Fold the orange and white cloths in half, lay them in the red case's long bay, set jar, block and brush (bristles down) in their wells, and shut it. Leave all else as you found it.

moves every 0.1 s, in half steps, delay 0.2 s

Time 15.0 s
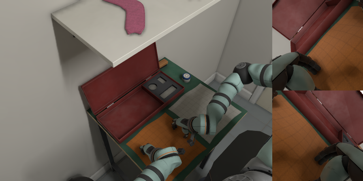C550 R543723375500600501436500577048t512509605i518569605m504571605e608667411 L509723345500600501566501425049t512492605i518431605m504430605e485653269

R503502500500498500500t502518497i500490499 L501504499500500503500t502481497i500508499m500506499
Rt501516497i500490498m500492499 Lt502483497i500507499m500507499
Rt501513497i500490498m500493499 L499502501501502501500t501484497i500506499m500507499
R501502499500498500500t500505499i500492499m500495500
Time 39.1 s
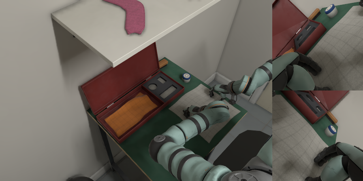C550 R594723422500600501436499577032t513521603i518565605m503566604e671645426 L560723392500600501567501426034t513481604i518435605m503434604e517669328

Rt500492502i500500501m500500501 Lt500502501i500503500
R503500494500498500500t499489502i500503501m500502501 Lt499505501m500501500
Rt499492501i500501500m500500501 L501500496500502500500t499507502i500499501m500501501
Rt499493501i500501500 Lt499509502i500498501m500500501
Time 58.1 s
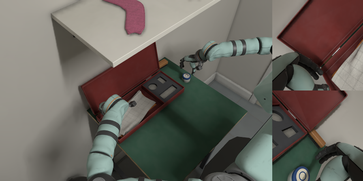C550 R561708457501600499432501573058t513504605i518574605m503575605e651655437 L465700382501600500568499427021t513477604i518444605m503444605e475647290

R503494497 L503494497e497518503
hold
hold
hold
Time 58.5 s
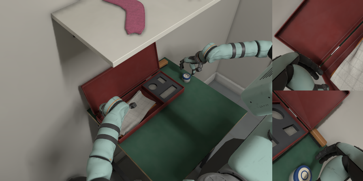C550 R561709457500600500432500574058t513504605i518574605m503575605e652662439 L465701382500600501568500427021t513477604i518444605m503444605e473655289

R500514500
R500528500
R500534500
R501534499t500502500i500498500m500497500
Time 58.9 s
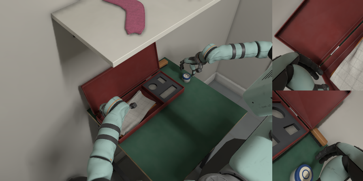C550 R561711457500600500432500573058t513504605i518574605m503575605e652662439 L465701382500600500568500427021t513477604i518444605m503444605e473655289

R503528497t500504500i500495500m500495500
R503524497t500504500
R501514499501500499500t500504500i500495500m500495500
Rt500504500i500495500m500495500
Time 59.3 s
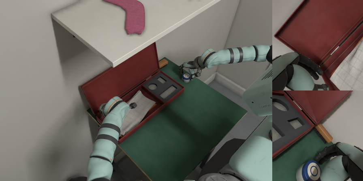C550 R561718457500600500432500573053t513506605i518571605m503572605e652666438 L465701382500600500568500427021t513477604i518444605m503444605e473655289

Rt500504500i500495500m500495500
Rt500504500i500495500m500495500
Rt500504500i500495500m500495500
Rt500499500i500495500m500494500
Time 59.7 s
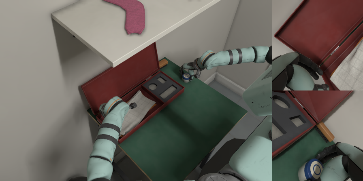C550 R561720457501600500432500573044t513510605i518566605m504567606e651667438 L465702382500600500568500427021t513477604i518444605m503444605e473655289

Ri500500499m500494500
Rt500507499i500496499m500499499
Rt501519497i500491498m500497498
Rt502527495i500485497m500495498
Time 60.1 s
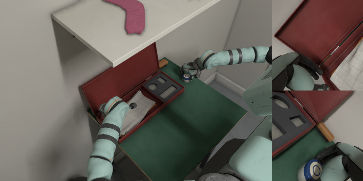C550 R561720457501600500432500573041t513509605i518563605m503561606e651667438 L465702382500600500568500427021t513477604i518444605m503444605e473655289

Rt501520496i499488497
Rt501521496i499485497m500493498
R501494499m500492498
R501480499t502522496
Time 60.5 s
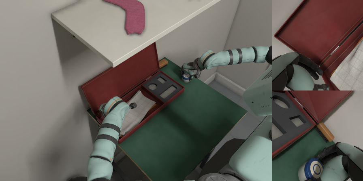C550 R561720457501600500432500573037t513513604i518563605m503562605e651667438 L465702382500600500568500427021t513477604i518444605m503444605e473655289

R500462497501500501500t502523495i499484496
R496446496
R485440492501500501500t502525494i500483496m501492498
R461450483503500503500t503528493i500481495m501491497
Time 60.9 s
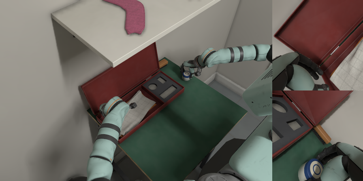C550 R561715457500600501432500574037t512512604i517562605m503561605e652665438 L465702382500600500568500427021t513477604i518444605m503444605e473655289

R434466475504500504500
R415478469506500505500
R408486465506500505500
R405492462506500505500
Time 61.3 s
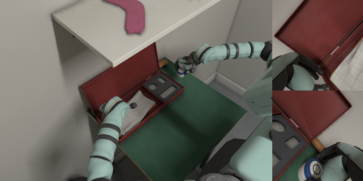C550 R550706453498600503432496573037t513512605i518562605m503561605e644663440 L465702382500600500568500427021t513477604i518444605m503444605e473655289

R406496463507500507500
R411502465506500505500
R418506466505500507500
R435512473
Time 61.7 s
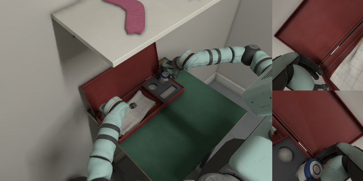C550 R528705446495600507433491573037t513512605i518562605m503561605e623667438 L465702382500600500568500427021t513477604i518444605m503444605e473655289

R457520482504500504500
R480526492
R497526497
R504516498
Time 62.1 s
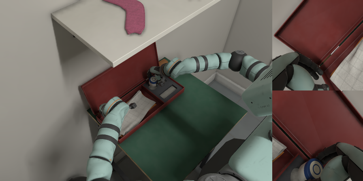C550 R515709441492599510433487573037t513512605i518562605m503561605e609671433 L465702381500600500568500427021t513477604i518444605m503444605e473655289

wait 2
R501496499
hold
R503496500499500501500
R504498504
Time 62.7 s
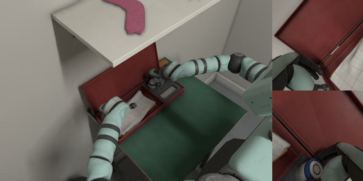C550 R515712441492599511433487573037t513512605i518562605m503561605e609673432 L465702381500600500568500427021t513477604i518444605m503444605e473655289

R504502501
R503504500
R503504500
R504502498
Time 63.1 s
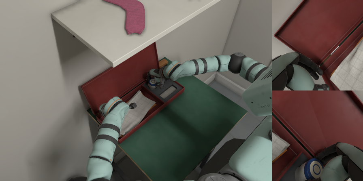C550 R515712441491599510433487573037t513512605i518562605m503561605e609674433 L465702381500600500568500427021t513477604i518444605m503444605e473655289

hold
R504498496
Re499494501
R506496497
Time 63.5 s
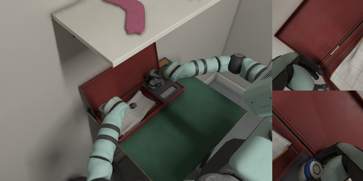C550 R515714441491599510433487573037t513512605i518562605m503561605e609674432 L465702381500600500568500427021t513477604i518444605m503444605e473655289

R503498500494500495500
R499500501490500491500
R497500503487500491500 L501496499
R497502503485500489500
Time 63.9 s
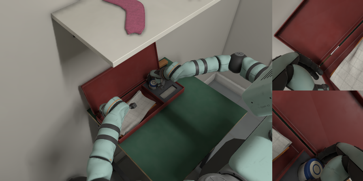C550 R516714441493599508433489573037t513513605i518562605m503561605e609673433 L465702381500600500568500427021t513477604i518444605m503444605e473655289

R499504501
R501504501
R501504501
R503504500500500500500
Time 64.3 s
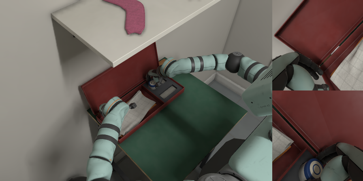C550 R515716442500600499433500574037t513513605i518562605m503561605e606672432 L465702381500600500568500427021t513477604i518444605m503444605e473655289

hold
Rt504528493m500492498
hold
hold
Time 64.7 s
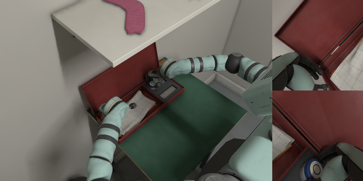C550 R515717442500600499433500574037t513513605i518562605m503561605e606673432 L465702381500600501568500427021t513477604i518444605m503444605e473655289

Rt501515498i499490498m500496499
Rt499500500i500499500m501500500
Rt499499500i500501500m500501500
R501498499t500499500i500502500m500502500
Rt500499500i500502500m500502500
Rt500498500i500503500m500503500
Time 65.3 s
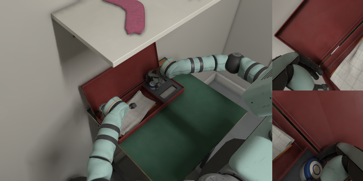C550 R515717442500600499433500574041t513510605i518564605m503562605e606673432 L465702381500600500568500427021t513477604i518444605m503444605e473655289

Rt500493500i500507500m500509500
Rt500496500
Rt500498500m500508500
Rm500507500
Rt500501500m500506500
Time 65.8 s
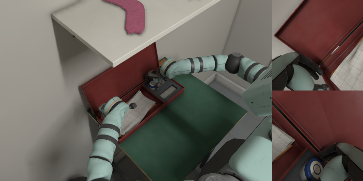C550 R515717442500600499433500574051t513505605i518570605m503568605e606673432 L465702381500600501568500427021t513477604i518444605m503444605e473655289

hold
Rm500506500
Rm501507500
hold
R501488501
R501468501m500507500
R510454507i499499500m500501500
R528448520504500501500t500507500i499495500m499495500
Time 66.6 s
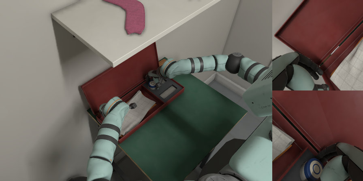C550 R515717442500600500433500574053t513506605i518571605m504571605e606672432 L465701381500600501568500427021t513477604i518444605m503444605e473655289

R551458539507502504500t501517498i499489499m500490499
R573474556509502508500t500502500i500499500m500496500
R583488570510504509500m500498500
R582494577512504511500m500500501
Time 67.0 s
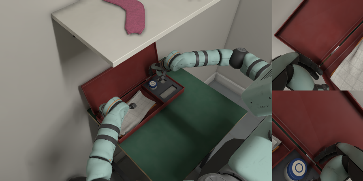C550 R520707447498600502433497574044t513512605i517567605m504571605e612668435 L465702381501600501568500427021t513477604i518444605m503444605e473655289

R559500578512504508500e561496510
R521506578510504507500
R487512574510504507500
R462514566509504505500
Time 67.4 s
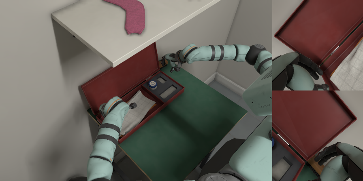C550 R536706463491599511436486575047t513510605i517569605m504569605e630667439 L465701381500600500568500427021t513477604i518444605m503444605e473655289

R456514552506502505500
R463510534504502504500
R480502519
R492498506
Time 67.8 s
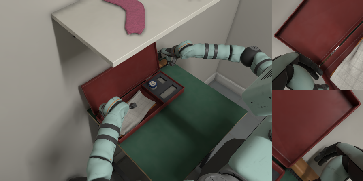C550 R530709479487598516438479576047t513509605i518569605m504569605e624670438 L465702382500600500568500427021t513477604i518444605m503444605e473655289

R499498499501500501500
hold
hold
R501508499499502499500
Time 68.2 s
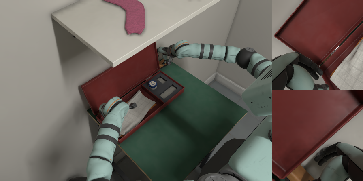C550 R527710481487598518439478576047t513509605i518569605m504569605e620671437 L465701381500600501568500427021t513477604i518444605m503444605e473655289

R503520497
R503526497499502499500
R503528497t500503500i500497500m500497500
R501524499t500506500i500495500m500495500
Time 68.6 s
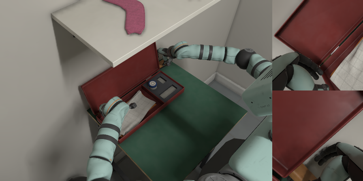C550 R527713481487598517439479577047t513509605i518569605m504569605e619672437 L465702381500600500568500427021t513477604i518444605m503444605e473655289

R501518499m500495500
R503510497t500505500i500495500m500495500
Rt500505500i500495500m500495500
Ri500495500m500495500
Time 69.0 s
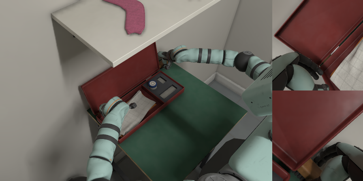C550 R527718481488598517440479577041t513513605i517566605m504566605e619675436 L465702381500600500568500427021t513477604i518444605m503444605e473655289

Rt500505500i500495500m500495500
Rt500509498i500495499m500497499
Rt501520495i500489497m500494498
Rt502528491i500484495m500492497
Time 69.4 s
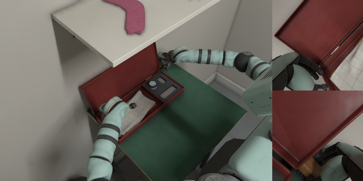C550 R527719481488598517440479577032t513516605i517561606m504561606e619675435 L465702381500600500568500427021t513477604i518444605m503444605e473655289

Rm500491497
Rt503528491i499482495m500489497
hold
hold
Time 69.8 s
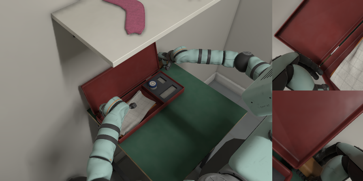C550 R527719481488598517440479577029t513519605i518560605m504560605e619675435 L465702381500600500568500427021t513477604i518444605m503444605e473655289

hold
R513488506
R526478513
R536466508
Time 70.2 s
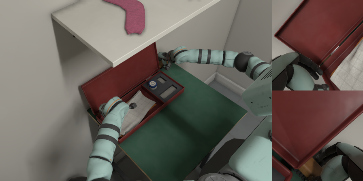C550 R527719481488598517440479577029t513518605i517559605m503560605e619675435 L465702381500600500568500427021t513477604i518444605m503444605e473655289

R542456495500500503500e542476514
R544446470500498503500
R544446443500498503500
R544458416502496504500
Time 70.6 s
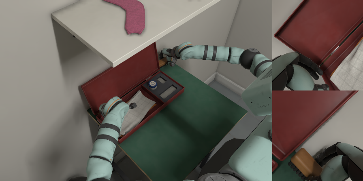C550 R534713483487598517440478577029t513518605i517559605m503559605e627671438 L465702382500600500568500427021t513477604i518444605m503444605e473655289

R542474397502496507500
R521488387502496507500
R500496384502494507500
R480500385502494507500e471524496
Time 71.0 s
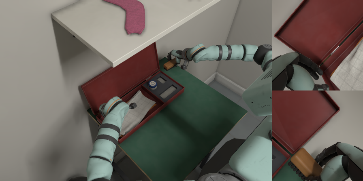C550 R543704466483597518439475575029t513518605i517559605m503559605e640668439 L465702381500600500568500427021t513477604i518444605m503444605e473655289

R466502391500496506500
R466506410502496504500
R474512430502496504500
R484522455
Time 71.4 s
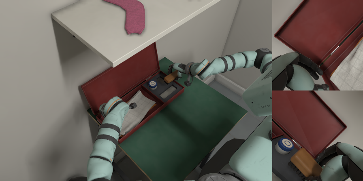C550 R540705442477595520438470572029t513518605i517559605m503559605e636674438 L465702381500600500568500427021t513477604i518444605m503444605e473655289

R492526479
R498516493
R500504497
Rt501528490
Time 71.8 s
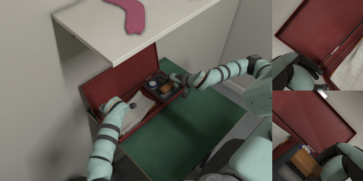C550 R535709432475595520437468571029t513518605i517559605m503559605e630680435 L465702381500600500568500427021t513477604i518444605m503444605e473655289

hold
hold
R504500498500498497500
R504502498498496496500
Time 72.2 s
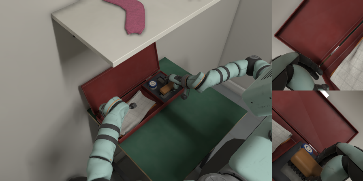C550 R535710431475595520437469571029t513518605i517559605m503560606e630681435 L465702381500600500568500427021t513477604i518444605m503444605e473655289

R504504498500496497500
R503504500
R501504499
R501502499
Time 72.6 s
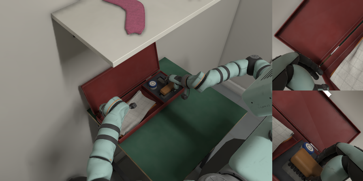C550 R535712431477595519435470570029t513518605i517559605m503560606e630681435 L465702381500600500568500427021t513477604i518444605m503444605e473655289

R506500500
R508498500
R506498497503500497500
R501500496505500494500e486494501
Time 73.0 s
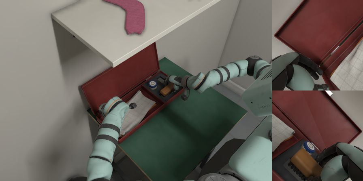C550 R535713431477595519435470570029t513518605i517559605m503560606e631681435 L465702381500600500568500427021t513477604i518444605m503444605e473655289

R500502497499502489500
R497502500494502486500
R494500503488500486500
R496500504487500488500
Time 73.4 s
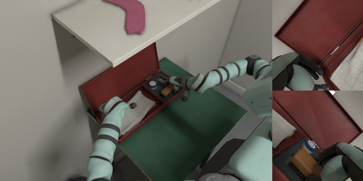C550 R536714431482596520434473570029t512518605i517559605m503560606e629680435 L465702381500600500568500427021t513477604i518444605m503444605e473655289

R497502503491500492500
R500504500
R501506499
R501506499
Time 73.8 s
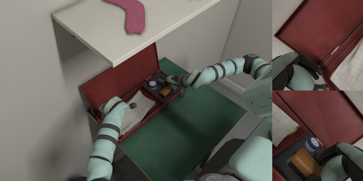C550 R535715432490599513432484572029t512518605i517559605m503560606e626678436 L465702381500600500568500427021t513477604i518444605m503444605e473655289

hold
R501498499
hold
hold
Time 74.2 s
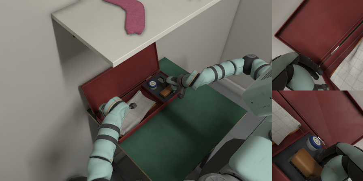C550 R535716432490599512432485572029t512518605i517559605m503560606e626679435 L465702381500600500568500427021t513477604i518444605m503444605e473655289

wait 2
Rt502519495i500489497m500493498
Rt500504499i500497499m500498499
Rt500499500i500501500m500501500
Rt500499500i500501500m500501500
Rt500498500i500502500m500502500
Rt500498500i500502500m500502500
Rt500492500i500506500m500506500
Rt500491500i500506500
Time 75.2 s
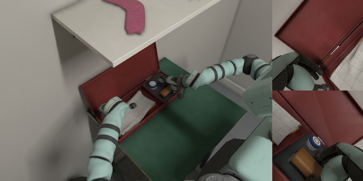C550 R535716432490599512432485572033t513517604i517562605m503562606e626679435 L465702381500600500568500427021t513477604i518444605m503444605e473655289

Ri500504500
Ri500501500
Rt500495500m500500499
hold
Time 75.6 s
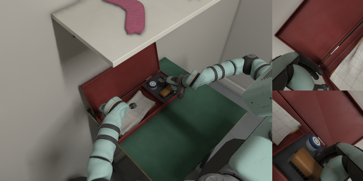C550 R535716432490599512432485572044t513511604i517568605m503568606e626679435 L465702381500600500568500427021t513477604i518444605m503444605e473655289

hold
Rt499497500
Rt499498500
hold
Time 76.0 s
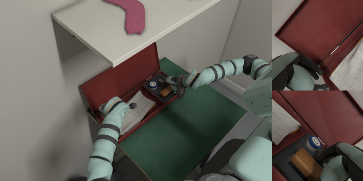C550 R535716432490599512432485572045t513510604i517568605m503567605e626679435 L465702381500600500568500427021t513477604i518444605m503444605e473655289

Rt499499500
Rt499500500
hold
hold
Rt498500500
Rt498501500
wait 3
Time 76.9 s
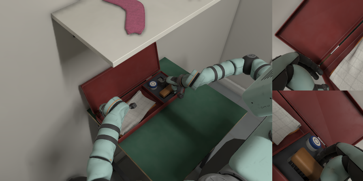C550 R535716432491599512432485572045t513510604i517568605m503567605e626679435 L465702381500600501568500427021t513477604i518444605m503444605e473655289

Rt499500501
hold
Rt500500501
hold
